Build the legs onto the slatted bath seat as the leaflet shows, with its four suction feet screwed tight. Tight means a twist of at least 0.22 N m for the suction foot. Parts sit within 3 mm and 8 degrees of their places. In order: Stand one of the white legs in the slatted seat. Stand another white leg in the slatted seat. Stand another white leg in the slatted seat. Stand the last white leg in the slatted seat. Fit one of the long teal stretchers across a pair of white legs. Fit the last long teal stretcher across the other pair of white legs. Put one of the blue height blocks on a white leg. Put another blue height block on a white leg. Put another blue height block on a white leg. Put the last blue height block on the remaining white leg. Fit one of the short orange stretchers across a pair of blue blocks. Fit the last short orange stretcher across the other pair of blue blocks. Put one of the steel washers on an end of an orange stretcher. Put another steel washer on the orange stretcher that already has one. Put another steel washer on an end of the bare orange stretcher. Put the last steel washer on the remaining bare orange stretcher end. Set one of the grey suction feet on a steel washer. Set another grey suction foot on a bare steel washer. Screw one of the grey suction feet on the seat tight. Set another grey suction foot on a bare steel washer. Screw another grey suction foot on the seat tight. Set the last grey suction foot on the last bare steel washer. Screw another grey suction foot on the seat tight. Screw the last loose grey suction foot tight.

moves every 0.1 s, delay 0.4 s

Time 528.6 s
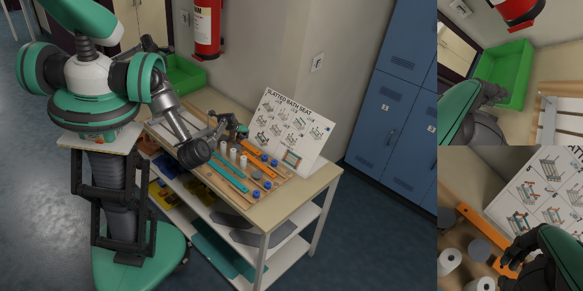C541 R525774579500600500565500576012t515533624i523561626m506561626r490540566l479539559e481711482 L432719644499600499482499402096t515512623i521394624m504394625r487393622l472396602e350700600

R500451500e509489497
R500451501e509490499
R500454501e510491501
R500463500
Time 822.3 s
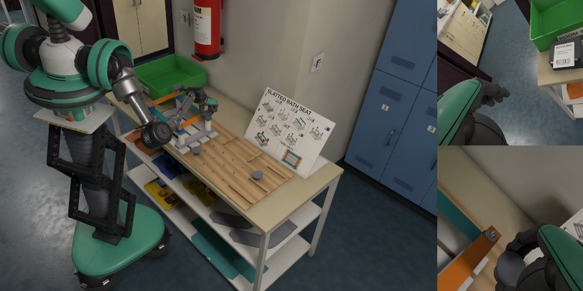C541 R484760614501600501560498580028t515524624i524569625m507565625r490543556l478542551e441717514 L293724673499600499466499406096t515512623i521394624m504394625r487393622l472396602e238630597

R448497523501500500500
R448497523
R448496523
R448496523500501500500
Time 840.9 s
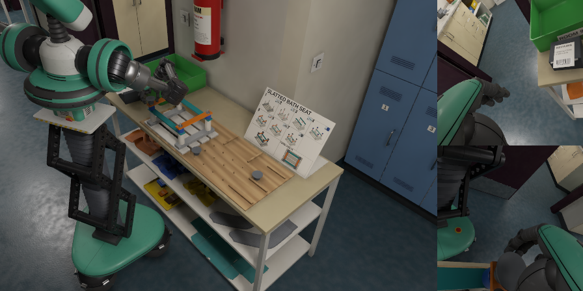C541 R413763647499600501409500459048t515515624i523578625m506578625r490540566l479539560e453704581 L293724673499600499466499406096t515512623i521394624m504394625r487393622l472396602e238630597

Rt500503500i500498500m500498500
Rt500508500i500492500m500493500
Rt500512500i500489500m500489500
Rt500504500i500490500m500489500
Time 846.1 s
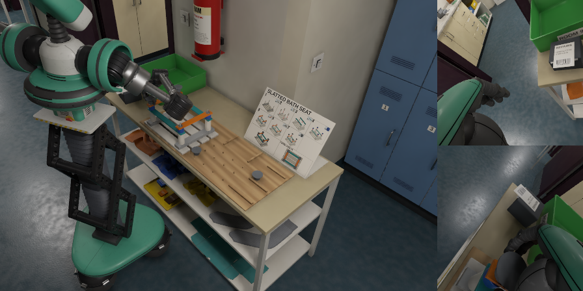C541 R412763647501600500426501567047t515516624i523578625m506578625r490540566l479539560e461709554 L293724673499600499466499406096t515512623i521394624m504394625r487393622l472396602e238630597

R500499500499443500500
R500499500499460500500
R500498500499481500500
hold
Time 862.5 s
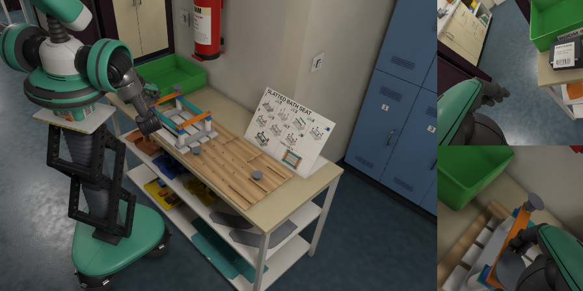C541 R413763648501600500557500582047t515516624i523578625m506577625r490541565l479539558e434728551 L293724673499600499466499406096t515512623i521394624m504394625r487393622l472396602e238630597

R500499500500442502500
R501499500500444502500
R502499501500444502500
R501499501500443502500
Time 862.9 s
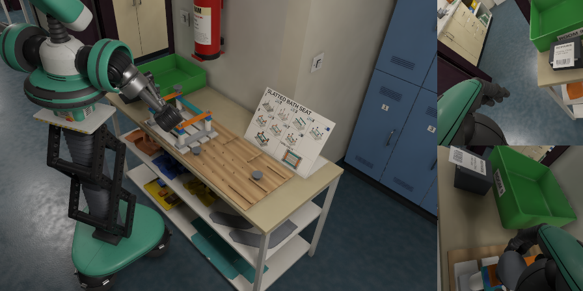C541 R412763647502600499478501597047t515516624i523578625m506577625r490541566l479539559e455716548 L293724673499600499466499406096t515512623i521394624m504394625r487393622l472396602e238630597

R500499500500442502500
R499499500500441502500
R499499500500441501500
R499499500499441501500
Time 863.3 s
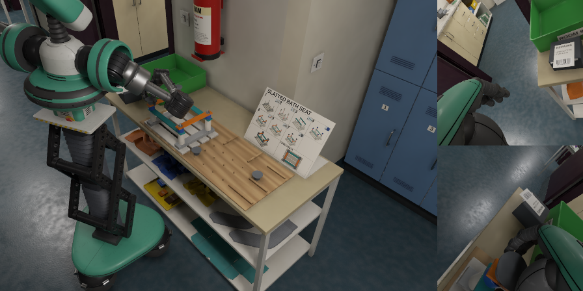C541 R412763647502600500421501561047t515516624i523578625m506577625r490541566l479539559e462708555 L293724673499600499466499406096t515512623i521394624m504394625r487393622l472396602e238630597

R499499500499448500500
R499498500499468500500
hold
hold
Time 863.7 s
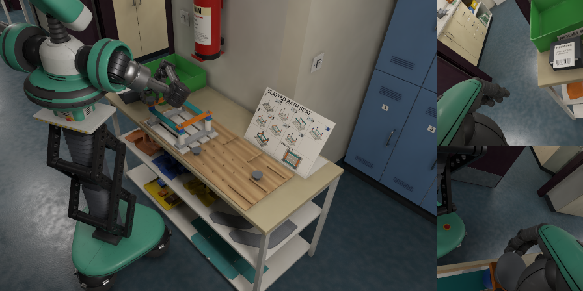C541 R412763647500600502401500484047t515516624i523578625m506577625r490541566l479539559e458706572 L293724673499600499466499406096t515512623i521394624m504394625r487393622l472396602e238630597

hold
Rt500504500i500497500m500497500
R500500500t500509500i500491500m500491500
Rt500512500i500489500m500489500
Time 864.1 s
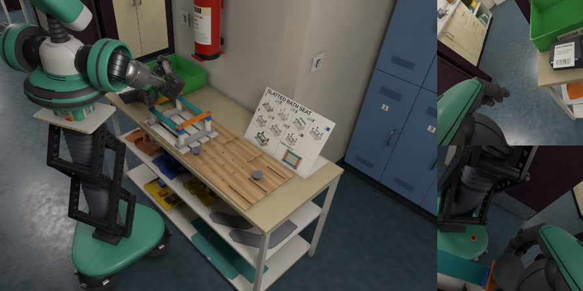C541 R412763647499600501415500448047t515516624i523578625m506577625r490541566l479539559e452704584 L293724673499600499466499406096t515512623i521394624m504394625r487393622l472396602e238630597

Rt501500500i500496500m500496500
Rt501504499i500503500m500502500r500500499
Rt501512498i500501500m500501499r500500497l500500498
Rt501520496i499495499m500496498l501500497
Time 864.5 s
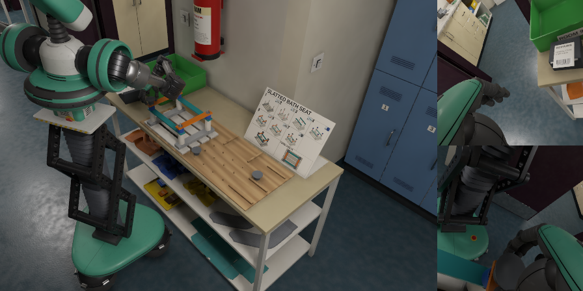C541 R413763647500600501415500448035t515519625i523570625m506570625r490541566l479539559e452704584 L293724673499600499466499406096t515512623i521394624m504394625r487393622l472396602e238630597

Ri499494499r500500497
Rt502520495i499492498m500493498r500500497l501501498
Rr500500497l500500498
R497499498500506500500m500494499r500500497l500500498
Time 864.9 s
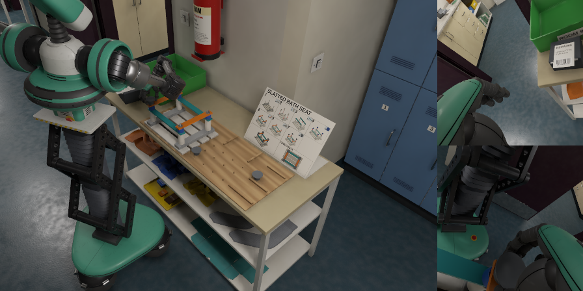C541 R413763647500600501414500448035t515521624i523571625m506570624r490541564l478539558e452704584 L293724673499600499466499406096t515512623i521394624m504394625r487393622l472396602e238630597

R497499499500527500500r500500497l500500498
R497499499500547499500l500501498
R498499499501557499500r500501497l500501498
R498499499501558500500
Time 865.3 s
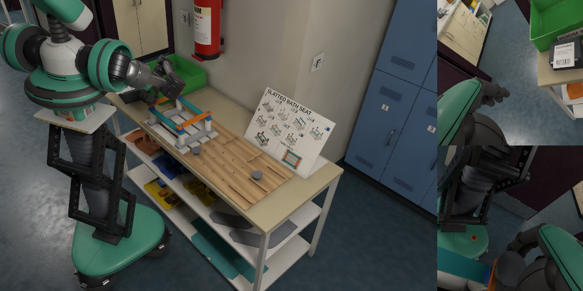C541 R413763648499600500413500450028t515524624i523568624m506566624r490540560l479540555e452704584 L294724673499600499466499406096t515512623i521394624m504394625r487393622l472396602e238630597

R498499499501559500500
R498499500500559500500t501518496r499501499l500501499
R497499500500557500500e501508462
R497499500501556500500e488518467
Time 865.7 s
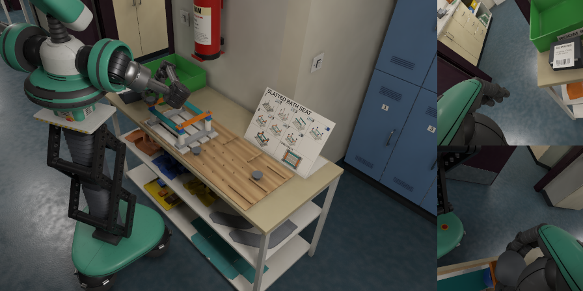C541 R413763647500600500402500519028t515524623i523568624m506566624r490541557l479541552e459707566 L294724673499600499466499406096t515512623i521394624m504394625r487393622l472396602e238630597

R498499500501557500500
R498499501500558499500
R499499501500559499500t503517496m499493498r500501499l500500499
R499499501500560499500
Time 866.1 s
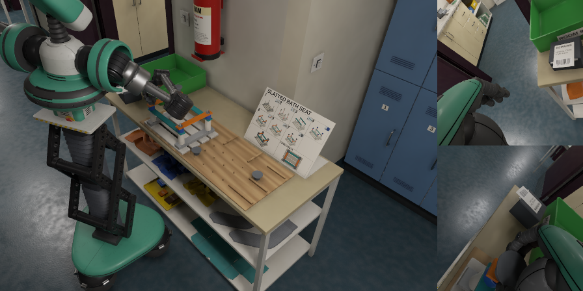C541 R413763647500600500438500578028t514525624i523568624m506567624r490542556l478542552e462708554 L293724673499600499466499406096t515512623i521394624m504394625r487393622l472396602e238630597

R500499501500560499500
R501499501500559499500
R501499501499559499500e444518528
R501498500499554499500t501512497i500495499m500496498e454510533
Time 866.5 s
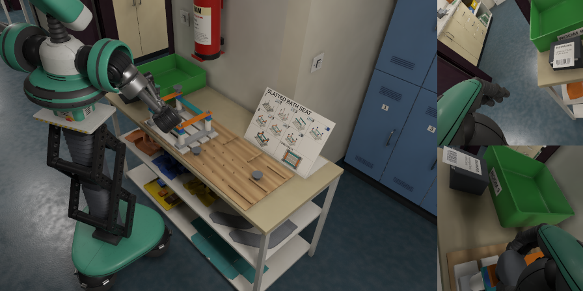C541 R412763647499600500524500597028t515525624i523569624m506567624r490543556l478542551e444723546 L293724673499600499466499406096t515512623i521394624m504394625r487393622l472396602e238630597

R501498500499535499500t500504500i500498500m500499500
Rt499500500i500501500m500501500
Rt500499500i499501500m500502500
Rt500499500i499502500m500502500
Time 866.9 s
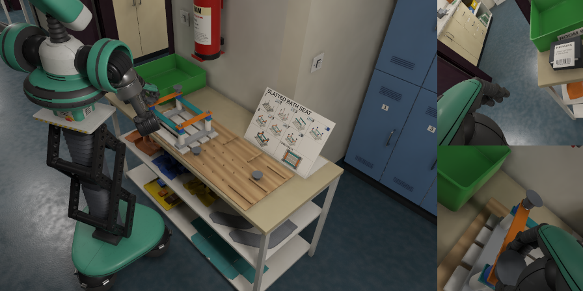C541 R413763648499600501586501550028t516525624i524569624m505566624r490543555l478542551e422731556 L293724673499600499466499406096t515512623i521394624m504394625r487393622l472396602e238630597

Rt500499499i500502500m500503500
Rt499496499i500506500m500508500r500499502l500499501
Rt499494500i500507501m500508501r500499504l501499504
Rt499494501m501506501r500498507l501498506
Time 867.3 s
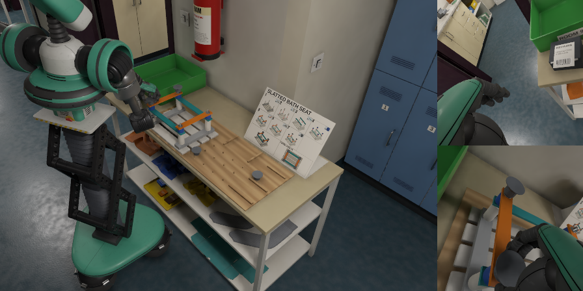C541 R413763647500600500592500539033t516522624i523571624m505568624r490543555l478542551e419732558 L293724673499600499466499406096t515512623i521394624m504394625r487393622l472396602e238630597

Rt500497501i500501501l500500504
R500500499500495500500r500500503l500500502
R500500500500477500500t500501500i500499500r500500502l500500502
R500500500500458500500t500501500r500500502
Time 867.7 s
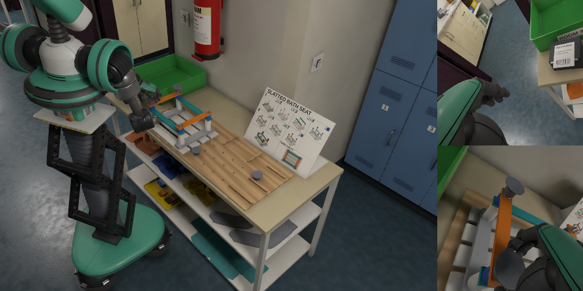C541 R413763647500600500592500540046t515516624i523578625m506577625r490541560l478540554e420732559 L293724673499600499466499406096t515512623i521394624m504394625r487393622l472396602e238630597

R500500500500447500500r500500502e553485474
R500500499500444501500r500500502l501500501
R500500499500444501500
R500499500501445501500l501500501
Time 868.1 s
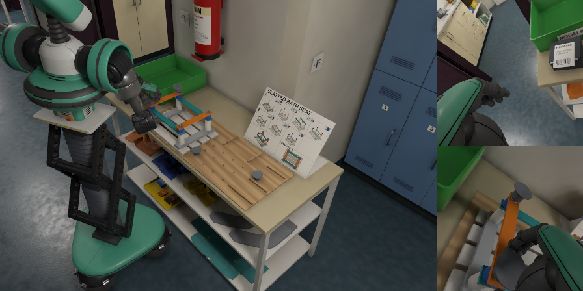C541 R413763648500600500582500557047t515515624i523577626m506577625r490541563l478540557e423731556 L293724673499600499466499406096t515512623i521394624m504394625r487393622l472396602e238630597

R500499500501445501500l500499501
R500499500500445502500
R500499500500445502500
R501498501500445502500
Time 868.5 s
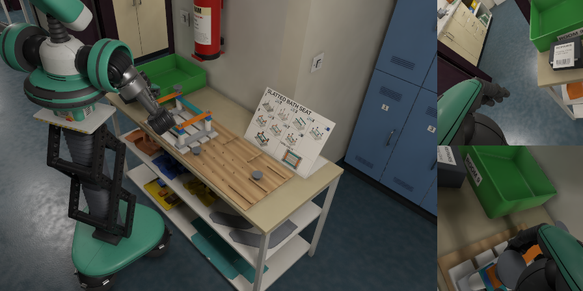C541 R412763647501600500509500600046t515516624i523577626m506577625r490541566l479540559e448721547 L293724673499600499466499406096t515512623i521394624m504394625r487393622l472396602e238630597

R501499501500445501500
R501499501500445501500
R500499500500445502500
R499498500499445502500
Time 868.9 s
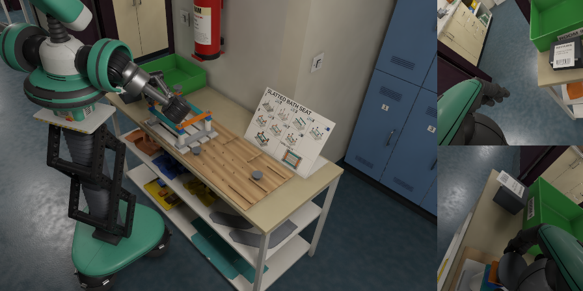C541 R412763647501600500444501583046t515516624i523577626m506577625r490541566l478539559e460711550 L293724673499600499466499406096t515512623i521394624m504394625r487393622l472396602e238630597

R499499500499444501500
R499499500500444501500
R499499500500445501500
R499498500499450500500
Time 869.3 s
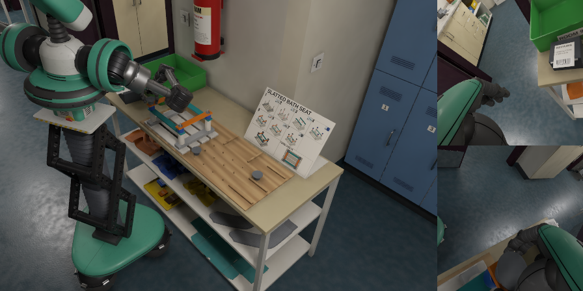C541 R413763647501600501402500521046t515516624i523577626m506577625r490541566l478539559e461706564 L293724673499600499466499406096t515512623i521394624m504394625r487393622l472396602e238630597

R500498500499468499500
R500499500499487499500
hold
hold
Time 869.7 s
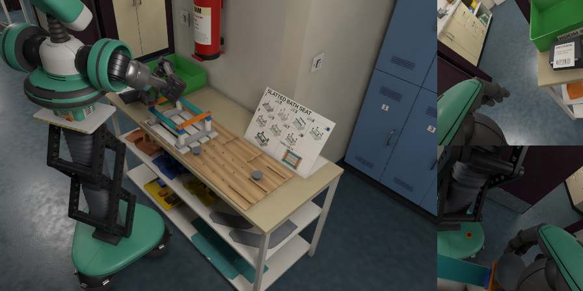C541 R412763647499600502415500447046t515516624i523577626m506577625r490541566l478539559e453704582 L293724673499600499466499406096t515512623i521394624m504394625r487393622l472396602e238630597

Rt500504500i500496500m500497500
Rt500509500i500491500m500491500
Ri500488500m500488500
Rt500504499i500500499m500500499
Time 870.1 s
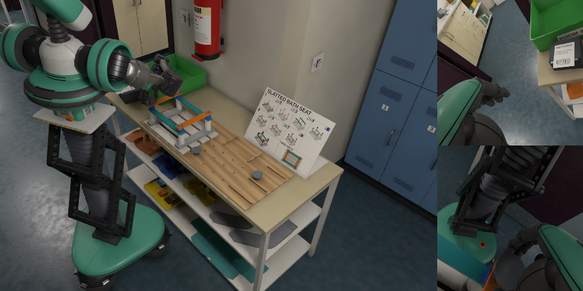C541 R412763647500600500427500432047t515516624i523577626m506577625r490541566l478539559e449702588 L293724673499600499466499406096t515512623i521394624m504394625r487393622l472396602e238630597

Rt501510498i500501499m500501499r500500498l501501498
Rt501518496i499498498m500499498r500500497
R499499499500504500500t501518496i499495499r500500497l501501497
R498499499500523500500t502520495i499492498m500493498r500500497
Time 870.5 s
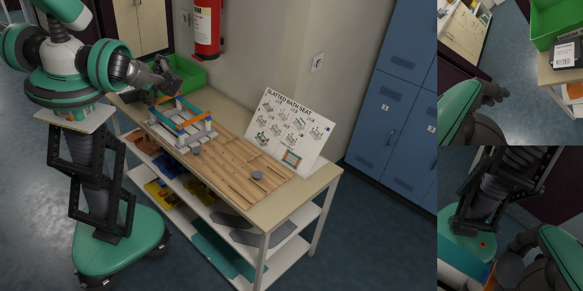C541 R413763647500600500426500432033t515519625i523568626m506568625r490541566l478539559e449702588 L293724673499600499466499406096t515512623i521394624m504394625r487393622l472396602e238630597

R497499498501543500500t502518496i500492499m500494499r500500497l500500498
R497499498501553500500r500500497l500500498
R498498499501555500500t501517496r500500497l500500498e524507453
R498499499500556500500l500501498
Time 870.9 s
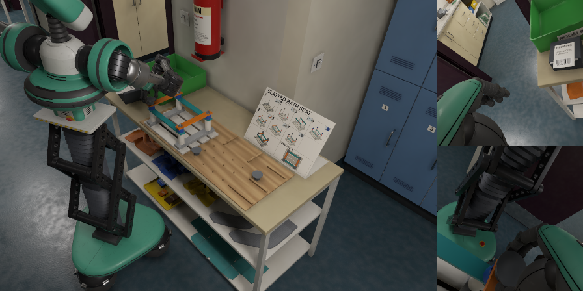C541 R413764648500600500423500436029t515524623i523569624m506568623r490541563l479540557e449702588 L294724673499600499466499406096t515512623i521394624m504394625r487393622l472396602e238630597

R498499500500556500500t502518496r500501497l500501498
R498499500501555500500l500501498
R498499500501555500500
R498499500501555500500
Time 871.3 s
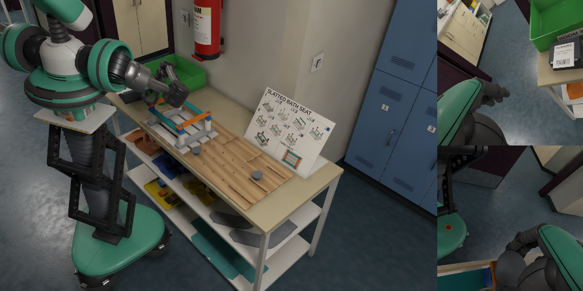C541 R413763647500600500400500503028t515524624i524568625m507567624r490540559l479540554e457706573 L294724673499600499466499406096t515512623i521394624m504394625r487393622l472396602e238630597

R498498501501551500500r500501499l500501499
R499498501501532500500
R499498501501513500500
hold
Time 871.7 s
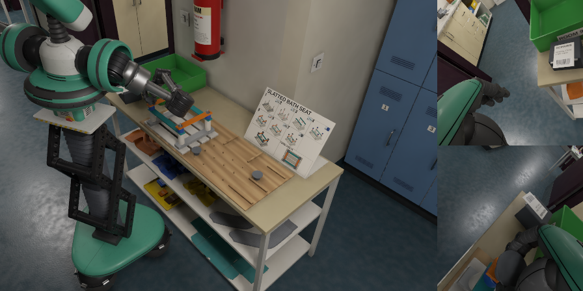C541 R413763647500600500430500572028t515524624i524568625m507567624r490541557l478541552e462707556 L293724673499600499466499406096t515512623i521394624m504394625r487393622l472396602e238630597

Rt504517496i498492498m499495498r499501499
R499498501500504499500
R499499501499517499500
R500498501499527500500
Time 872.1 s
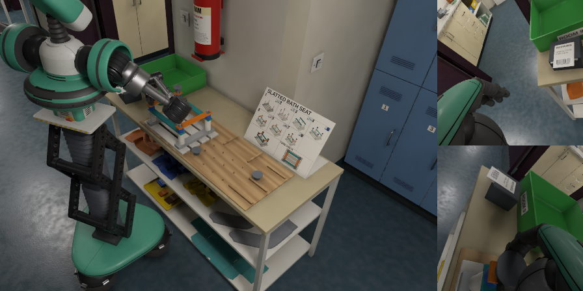C541 R412763647499600501462499592028t514525624i524568625m507567624r490542556l478542551e461710549 L293724673499600499466499406096t515512623i521394624m504394625r487393622l472396602e238630597

R500498501500522500500
hold
hold
R500498501500504500500
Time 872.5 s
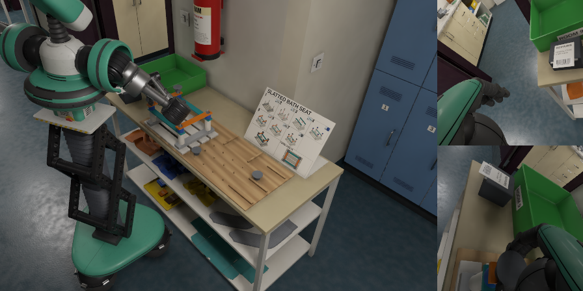C541 R412763647500600500481500598028t515524624i523568624m506567624r490543556l478542551e457713548 L293724673499600499466499406096t515512623i521394624m504394625r487393622l472396602e238630597

R500499501499521500500
R500499501499539500500
R500498501500550499500
R501498501500550499500
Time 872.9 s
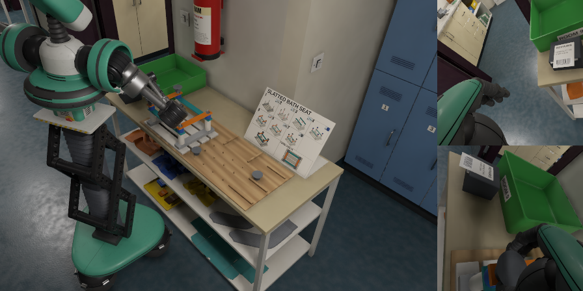C541 R412763647500600501489499599028t515524624i523568624m506567624r490543556l478542551e456715548 L293724673499600499466499406096t515512623i521394624m504394625r487393622l472396602e238630597

R501498501500533499500
R501498500499514499500
R502498500t506517496
R502498500500502500500
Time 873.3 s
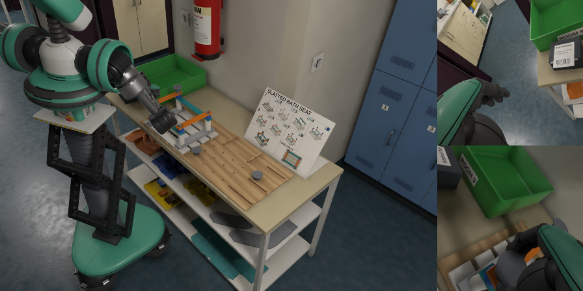C541 R412763647499600501541500591028t514525624i523568624m506567624r490543556l478542551e445723548 L293724673499600499466499406096t515512623i521394624m504394625r487393622l472396602e238630597

hold
hold
R502498500499513500500
R502498500499524500500t507517496m500494498
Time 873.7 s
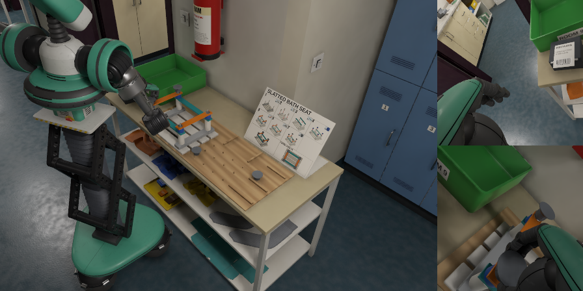C541 R412763647500600500558500582028t513525623i524568624m506567624r490543556l478542551e437727551 L293724673499600499466499406096t515512623i521394624m504394625r487393622l472396602e238630597

R501498500500520500500
R501498500500509500500
hold
hold
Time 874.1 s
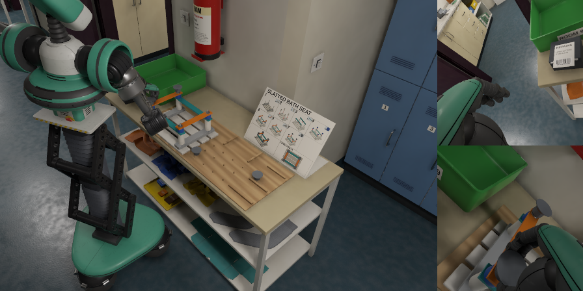C541 R412763647500600500570500572028t514525623i524568624m506567624r490543556l478542551e432729553 L293724673499600499466499406096t515512623i521394624m504394625r487393622l472396602e238630597

R502498500500514500500
R502498500500525500500
R501498500500521500500
hold
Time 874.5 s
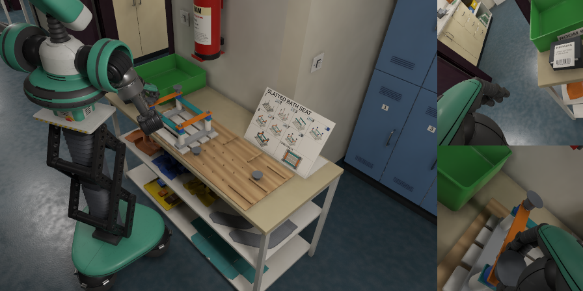C541 R412763647500600501575500567028t514525623i524568624m506567624r490543556l478542551e430729554 L293724673499600499466499406096t515512623i521394624m504394625r487393622l472396602e238630597

Rt508517496
hold
R502498499499504501500
R502498499499514501500t510517496i497491498
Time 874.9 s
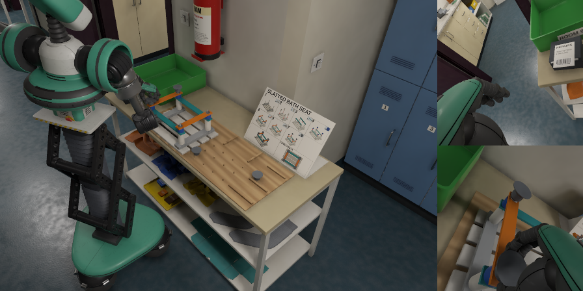C541 R413764648500600501588499548028t513525623i524568624m506567624r490543556l478542551e424731557 L293724673499600499466499406096t515512623i521394624m504394625r487393622l472396602e238630597

R502498499500524500500e482501515
R501498499500520500500
hold
Rm500498500
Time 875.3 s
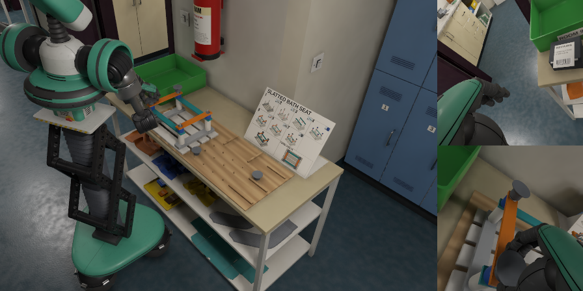C541 R413763647500600500589500546028t514524624i524568624m506567624r490543556l478542551e423731557 L293724673499600499466499406096t515512623i521394624m504394625r487393622l472396602e238630597

hold
Rt507513497i498492498
Rt502504499i499497499m500499499
Rt500499500i500501500m500500499
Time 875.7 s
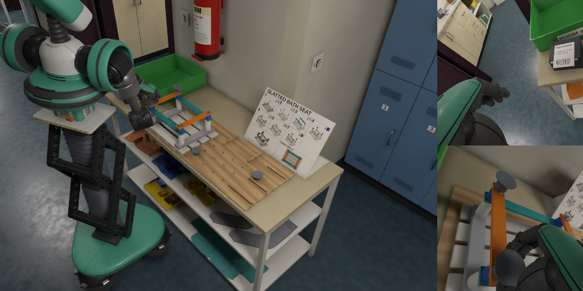C541 R413764647500600500596500527027t514525624i524569625m506565623r490543556l478542551e418731561 L293724673499600499466499406096t515512623i521394624m504394625r487393622l472396602e238630597

Rt501499500i500501500m500501500
Rt501499500i500502500m500502500
Rt502499500i500502500m500503500
Rt502495500i500506500m500508500r500499501l500499501
Rt502488500i500513500m500514501r500499502l501498504
Rt502484501i500512501m500515502r500500505l500499503
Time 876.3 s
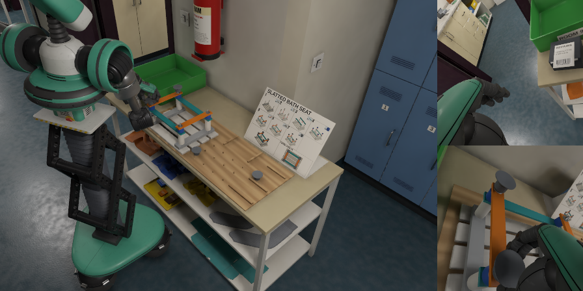C541 R413763647500600500596500527032t513521624i524570625m506566623r490543556l478542551e418731561 L293724673499600499466499406096t515512623i521394624m504394625r487393622l472396602e238630597

Rt501491501m500511502r500499504l501498505
Rt500498500r500498506l500500503
Rr500499505l500500503
R500498500m500501500r500499504l500500502
